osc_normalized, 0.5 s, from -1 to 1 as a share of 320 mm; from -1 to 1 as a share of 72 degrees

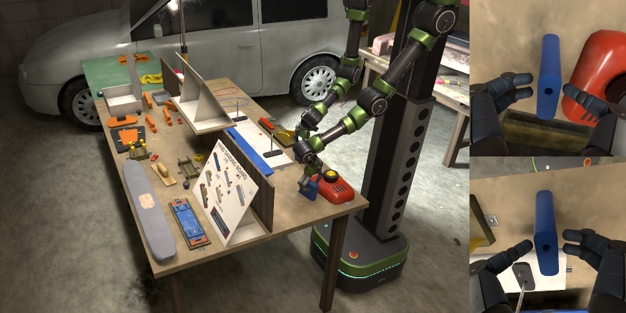R 371 -155 32, 0 0 -100, 0 100 0, 41, tips 0 -30 130, 12 29 131, -12 29 131. L 503 141 32, 0 0 -100, -97 -23 0, 41, tips 0 30 129, 12 -28 131, -12 -28 131. Base. Camera 1398 1345 1154, -33 -77 -54, -92 40 -1

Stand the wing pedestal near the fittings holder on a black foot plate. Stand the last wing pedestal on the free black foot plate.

[0.000, 0.000, 0.000, 0.000, 0.000, 0.000, 0.62, 0.000, 0.020, -0.001, 0.000, -0.020, 0.000, 0.000, -0.019, 0.000, 0.000, 0.000, 0.000, 0.000, 0.000, 0.000, 0.61, 0.000, -0.016, 0.000, 0.000, 0.020, 0.000, 0.000, 0.019, 0.000, 0.000, 0.000, 0.000]
